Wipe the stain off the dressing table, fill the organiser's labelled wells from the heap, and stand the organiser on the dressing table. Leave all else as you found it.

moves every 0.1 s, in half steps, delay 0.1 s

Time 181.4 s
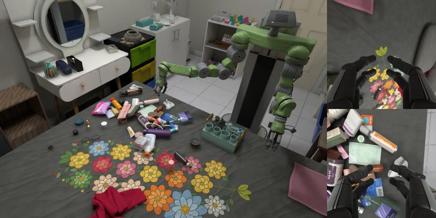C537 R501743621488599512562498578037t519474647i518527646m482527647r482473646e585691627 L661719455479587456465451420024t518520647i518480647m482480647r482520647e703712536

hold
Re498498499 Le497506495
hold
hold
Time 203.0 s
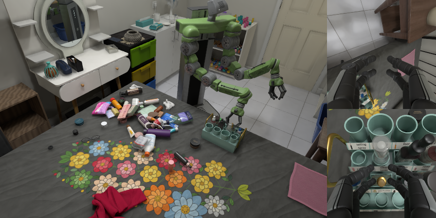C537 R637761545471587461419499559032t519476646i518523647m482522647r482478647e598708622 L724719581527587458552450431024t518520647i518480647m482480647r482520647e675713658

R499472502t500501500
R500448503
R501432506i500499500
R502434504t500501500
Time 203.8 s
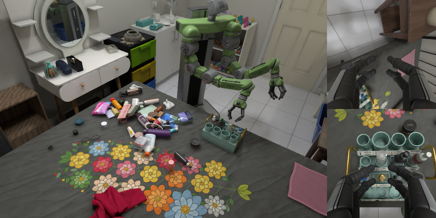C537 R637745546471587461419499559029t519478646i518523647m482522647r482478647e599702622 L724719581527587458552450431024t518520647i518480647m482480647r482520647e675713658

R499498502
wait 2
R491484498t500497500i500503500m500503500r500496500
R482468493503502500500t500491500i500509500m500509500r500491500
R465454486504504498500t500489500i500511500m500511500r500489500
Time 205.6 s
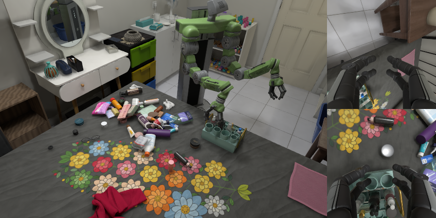C537 R591737528475594478427496568051t519466646i518533647m482534647r482466647e579697611 L724719581527587458552450431024t518520647i518480647m482480647r482520647e675713658

R493500499
hold
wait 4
R502500501
hold
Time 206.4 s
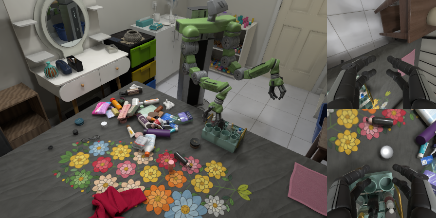C537 R589737527475594478427496569051t519466646i518533647m482534647r482466647e577698610 L724719581527587458552450431024t518520647i518480647m482480647r482520647e675713658

hold
R499498502
hold
B499497498
B498490491
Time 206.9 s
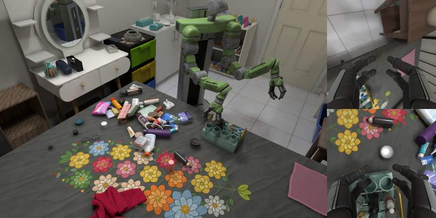C537 R589737527475594478427496569051t519466646i518533647m482534647r482466647e577698610 L724719581527587458552450431024t518520647i518480647m482480647r482520647e675713658

B495479481
B492468470
B489457461
B487449454
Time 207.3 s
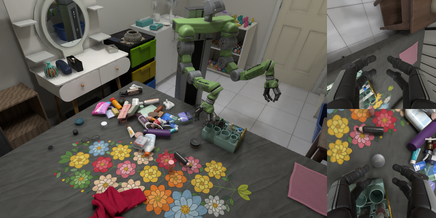C537 R569737526473594480432496573051t519466646i518533647m482534647r482466647e565698610 L707719571523587456548450428024t518520647i518480647m482480647r482520647e665713653

B485442448
B483438442
B482435439
B482434438
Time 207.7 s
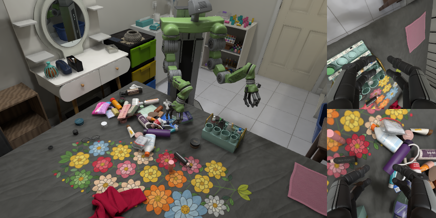C537 R517738530471594484444496583051t519466646i518533647m482534647r482466647e529698613 L660719553517587453536450421024t518520647i518480647m482480647r482520647e634713640

B482434439
B483437441
B484442446
B486449453
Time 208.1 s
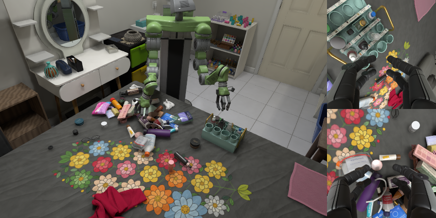C537 R461738544469594490459496591051t519466646i518533647m482534647r482466647e487698623 L606719541509587451521450416024t518520647i518480647m482480647r482520647e595713632

B489457460
B492466469
B494476478
B497488489
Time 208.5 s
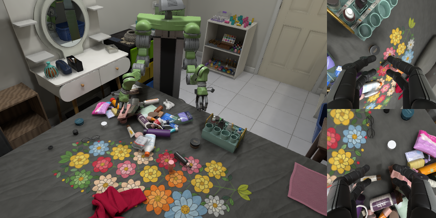C537 R427738557468594493469497595051t519466646i518533647m482534647r482466647e460698635 L571719539503587450512450414024t518520647i518480647m482480647r482520647e568713630

hold
hold
hold
hold
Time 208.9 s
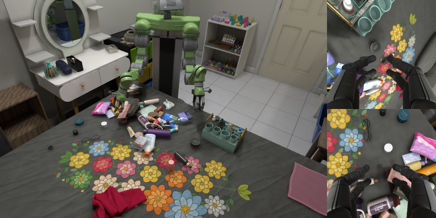C537 R425737558467594494470496595051t519466646i518533647m482534647r482466647e456698637 L569719539502587450511450414024t518520647i518480647m482480647r482520647e564713630

hold
hold
hold
hold
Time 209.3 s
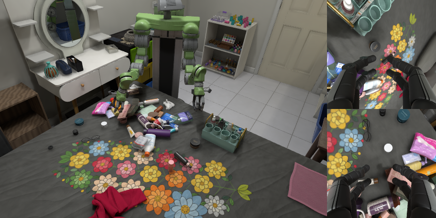C537 R424737559468594494471496595051t519466646i518533647m482534647r482466647e455698637 L568719539502587450511450414024t518520647i518480647m482480647r482520647e563713630

R490508502
R475522505501502498500
R458540507501502496500
R447550508501504496500
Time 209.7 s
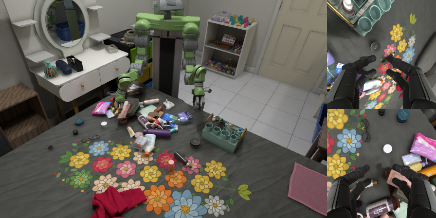C537 R420742559469595494471496596051t519466646i518533647m482534647r482466647e453700637 L568719539502587450511450414024t518520647i518480647m482480647r482520647e563713630

R437560510499504494500
R431564510497504495500
R433562509497506495500
R438556508497506495500
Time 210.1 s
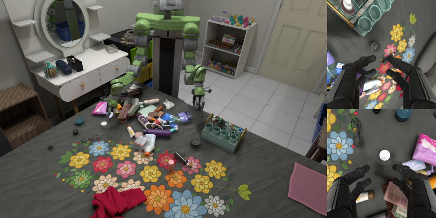C537 R408754561472596495474497597051t519466646i518533647m482534647r482466647e448704637 L568719539502587450511450414024t518520647i518480647m482480647r482520647e563713630

R452542507495504496500
R468530507497504497500
R485514503
hold
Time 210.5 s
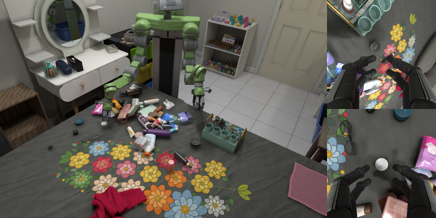C537 R399762562475597495477500597051t519466646i518533647m482534647r482466647e443707637 L568719539502587450511450414024t518520647i518480647m482480647r482520647e563713630

hold
R500498503
R500498503
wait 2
R499512502
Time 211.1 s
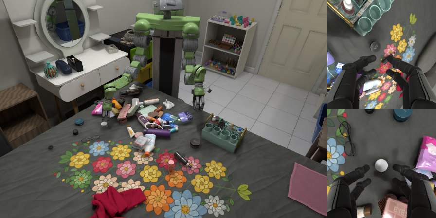C537 R399762562475597494477500597051t519466646i518533647m482534647r482466647e443707637 L568719539502587450511450414024t518520647i518480647m482480647r482520647e563713630

R494526501
R490542499
R488550498
R487552500
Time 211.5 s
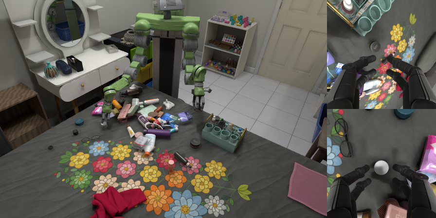C537 R397771562475597495478499597051t519466646i518533647m482534647r482466647e442709637 L568719539502587450511450414024t518520647i518480647m482480647r482520647e563713630

R488546498
R490536499497498500500
R493524499
R497512500
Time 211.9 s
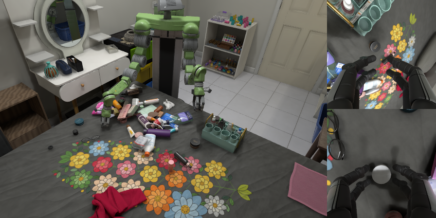C537 R395778561475597494477500597051t519466646i518533647m482534647r482466647e441711636 L568719539502587450511450414024t518520647i518480647m482480647r482520647e563713630

R499502502500500500500
R500498503
hold
R502498501
hold
Rt500502500i500497500m500497500r500503500
Rt500504500i500495500m500495500r500505500
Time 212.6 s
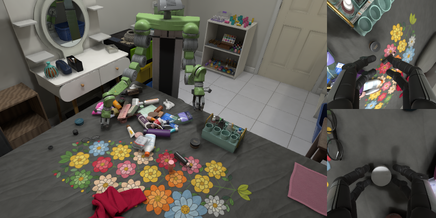C537 R395779561475597494477500597051t519466646i518533647m482534647r482466647e440711636 L568719539502587450511450414024t518520647i518480647m482480647r482520647e563713630

Rt500505500m500495500r500505500
Rt500504500i500495500m500495500r500505500
Rt500504500i500495500m500495500r500505500
Rt500504500i500495500m500495500r500505500
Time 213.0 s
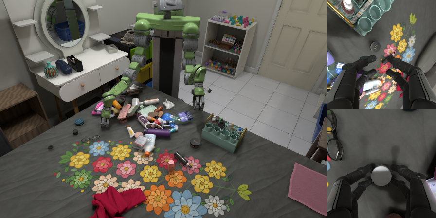C537 R395779561475597494477500597041t519471646i518528647m482528647r482472647e440711636 L568719539502587450511450414024t518520647i518480647m482480647r482520647e563713630

Rt500504500i500495500m500495500r500505500
Rt500504500i500495500m500495500r500505500
Rt500504500i500495500m500495500r500505500
Rt500504500i500499500m500498500r500501500
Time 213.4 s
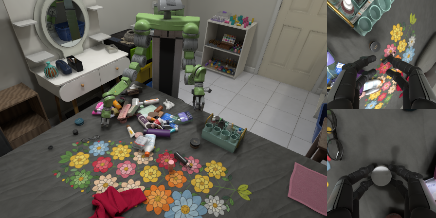C537 R395779561475597494477500597031t519476646i518523647m482523647r482477647e440711636 L568719539502587450511450414024t518520647i518480647m482480647r482520647e563713630

Rt500502500i500496499m500495499r500505499
Rt500507497i500487495m500486495r500514495
Rt500513495i500478491m500478491r500523491
Rt500515494i500476490m500476490r500525490
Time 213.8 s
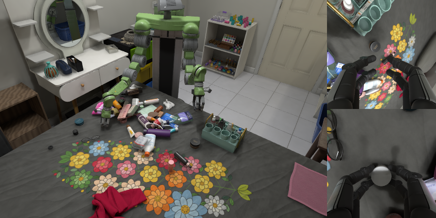C537 R395779561475597494477500597027t519478646i518521646m482520646r482479646e440711636 L568719539502587450511450414024t518520647i518480647m482480647r482520647e563713630

R502496501i500478492m500479492r500522491
R502484501
R502466501r500522491
R504436501
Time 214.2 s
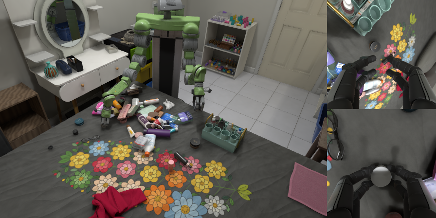C537 R395776561475597494477500597024t519480645i518519646m482519646r482480646e441710636 L568719539502587450511450414024t518520647i518480647m482480647r482520647e563713630

R513410500
R530402499
R548406498
R562412494
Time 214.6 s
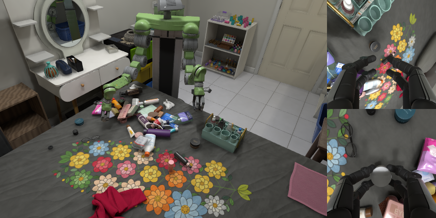C537 R401758561475597493477501597024t519480645i518519646m482519646r482480646e443706637 L568719539502587450511450414024t518520647i518480647m482480647r482520647e563713630

R569416495501498498500
R573422496
R576424496
R581428497501498498500
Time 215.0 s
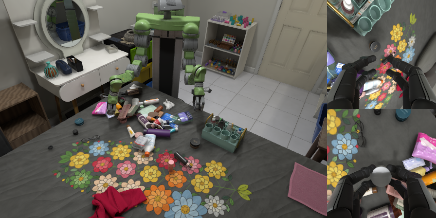C537 R415742559475597493476501597024t519480645i518519646m482519646r482480646e449700636 L568719539502587450511450414024t518520647i518480647m482480647r482520647e563713630

R585434498501496498500
R585442498502496501500
R582452498502496501500
R567466498
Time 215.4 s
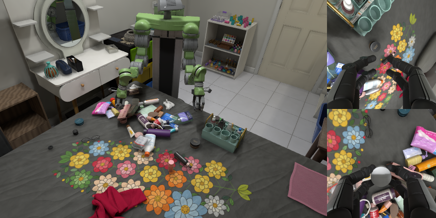C537 R432730558475596493473500596024t519480645i518519646m482519646r482480646e457693636 L568719539502587450511450414024t518520647i518480647m482480647r482520647e563713630

R547480500501498498500
R523488501
hold
hold
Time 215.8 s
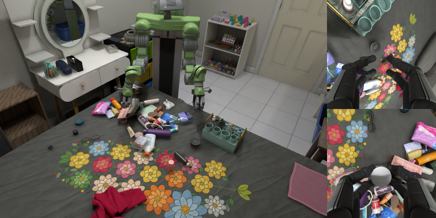C537 R439727558475597493472500596024t519480645i518519646m482519646r482480646e459691635 L568719539502587450511450414024t518520647i518480647m482480647r482520647e563713630

hold
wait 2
B500506506
B501517517
R504498501 B501530530
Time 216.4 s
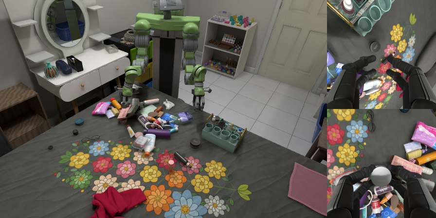C537 R439727557476597493472500596024t519480645i518519646m482519646r482480646e460691635 L569719539503587450512450414024t518520647i518480647m482480647r482520647e564713630

B501542542
B501552552
Ri501479492m501479491r501522491 B501559559
B501564564
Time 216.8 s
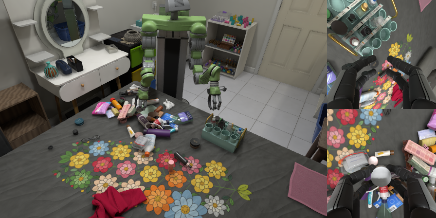C537 R473727548477597490461500592024t519480645i518519646m482519646r482480646e484691627 L603719544508587451521450416024t518520647i518480647m482480647r482520647e588713634

B500566567
B500566567
B500564565
B500559559
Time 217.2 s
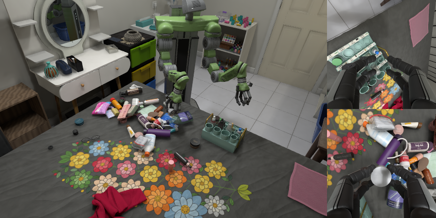C537 R537727540479597486442500582024t519480645i518519646m482519646r482480646e536691620 L666719564518587454539450422024t518520647i518480647m482480647r482520647e636713651

Ri501479492m501479491r501522491 B500552552
Ri501479492m501479491r501522491 B501541542
R494498501500500497500i501480492m501479491r501522491 B501530532
R493500499i501480492m501479491r501522491 B501518519
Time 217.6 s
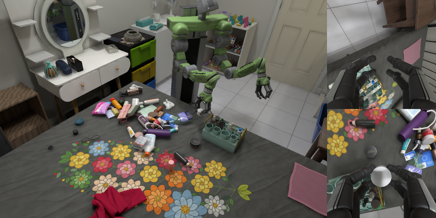C537 R578727543480597483432499574024t519480645i518519646m482519646r482480646e561691621 L702719584524587456549450428024t518520647i518480647m482480647r482520647e656713663

Ri501479492m501479491r501522491
Ri501479492m501479491r501522491
Ri501480492m501479491r501522491
Ri501480492m501479491r501522491
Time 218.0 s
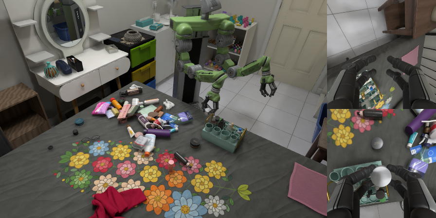C537 R586727544482597482430500571024t519480645i518519646m482519646r482480646e567691621 L709719589526587457551450430024t518520647i518480647m482480647r482520647e662713667

Ri502480492m502479491r502522491
Ri502480492m502479491r502522491
Ri502480492m502479491r502522491
Ri502480492m502479491r502522491
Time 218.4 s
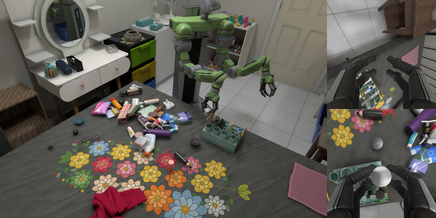C537 R587727544482597482430500571024t519480645i518519646m482519646r482480646e568691621 L710719589526587457551450430024t518520647i518480647m482480647r482520647e662713667

Rt499513495i502480492m502479491r502522491
Ri502480492m502479491r502522491
Ri502480492m502479491r502522491
R510500506i502480492m502479491r502522491
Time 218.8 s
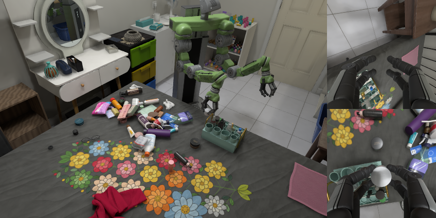C537 R587727544482597482430500571024t519480645i518519646m482519646r482480646e568691621 L710719589526587457551450430024t518520647i518480647m482480647r482520647e662713667

R525502513i502480492m502479491r502522491
R550504524i502480492m502479491r502522491
R568508534500498500500i502480492m502479491r502522491
R583514541i502480492m502479491r502522491
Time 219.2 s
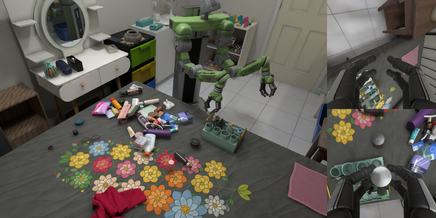C537 R596728548482597482430500571024t519480645i518519646m482519646r482480646e572692623 L710719589526587457551450430024t518520647i518480647m482480647r482520647e662713667

R591518544500496500500i502480492m502479491r502522491
R591526547500494500500i502480492m502479491r502522491
R588534547500494500500i502480492m502479491r502522491
R581546547500494500500i502480492m502479491r502522491
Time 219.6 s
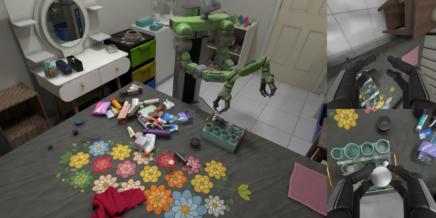C537 R613733556482597482428499569024t519480645i518519646m482519646r482480646e578693626 L710719589526587457551450430024t518520647i518480647m482480647r482520647e662713667

R575552547500492500500i502480493m502479491r502522492
R565564547500490500500i502480493m502479491r502522492
R556574542500490497500i502480493m502479491r502522492
R545582537500490497500i502480492m502479491r502522491
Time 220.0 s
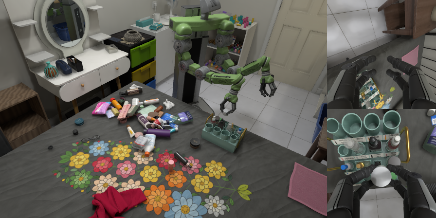C537 R628745565482596481424499565024t519480645i518519646m482519646r482480646e585699630 L710719589526587457551450430024t518520647i518480647m482480647r482520647e662713667

R534584531500490497500i502480492m502479491r502522491
R524582525498492499500i502480492m502479491r502522492
R517574517i502480492m502479491r502522491
R509558510500498497500i502480493m502479491r502522492
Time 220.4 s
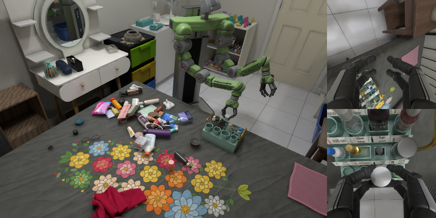C537 R636763571484596479420499560024t519480645i518519646m482519646r482480646e588708634 L710719589526587457551450430024t518520647i518480647m482480647r482520647e662713667

R502542504i502480493m502479491r502522492
R499524502i502480493m502479491r502522492
Rt498513496i502479492m502479491r502522492
Ri502479492m502479491r502522492
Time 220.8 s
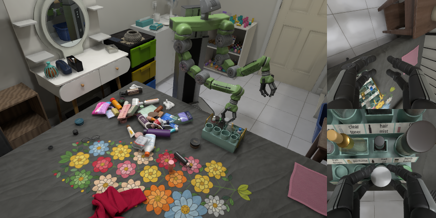C537 R637771571485597479420500559024t519480645i518519646m482519646r482480646e588712635 L710719589526587457551450430024t518520647i518480647m482480647r482520647e662713667

Ri502480492m502479491r502522492
Rt499513495i502480492m502479491r502522491
Ri502480492m502479491r502522491
Ri502480492m502479491r502522491
Ri502480492m502479491r502522491
R499500502i502480492m502479491r502522491
R497504500i502480492m502479491r502522491
R497508500i502480492m502479491r502522491
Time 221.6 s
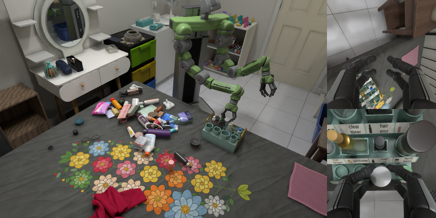C537 R637771572485597479420500559024t518479646i518519646m482519646r482480646e587712635 L710719589526587457551450430024t518520647i518480647m482480647r482520647e662713667

R496512499498500499500i502480492m502479491r502522491
R497516500i502480492m502479491r502522491
R497518500i502480492m502479491r502522491
R500518500i502480492m502479491r502522491
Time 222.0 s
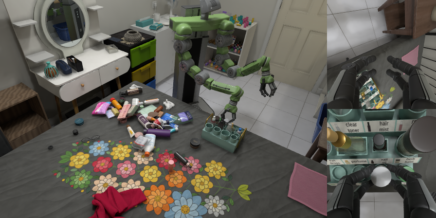C537 R636774571485597479420501559024t518479646i518519646m482519646r482480646e587713635 L710719589526587457551450430024t518520647i518480647m482480647r482520647e662713667

R499514502i502480492m502479491r502522491
Ri502480492m502479491r502522491
Ri502480492m502478491r502522491
Ri502480492m502479491r502522491
